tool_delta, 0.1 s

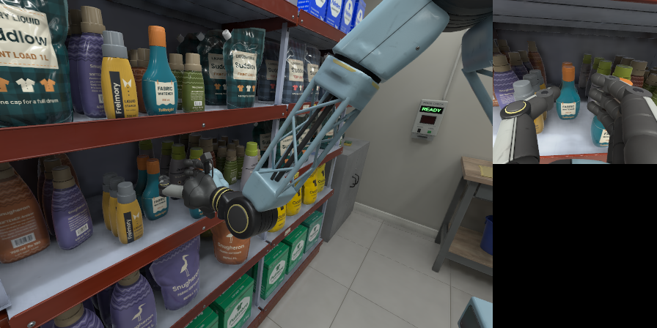R -175 270 593, -72 4 69, 69 0 73, 53, tips 0 -39 176, 30 37 178, 0 37 178, -30 37 178. Base. Camera 444, 2 35 94, 100 -6 0

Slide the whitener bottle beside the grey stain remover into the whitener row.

R500542474499500500499t500500500i500500500m500500500r500500500 B500500500
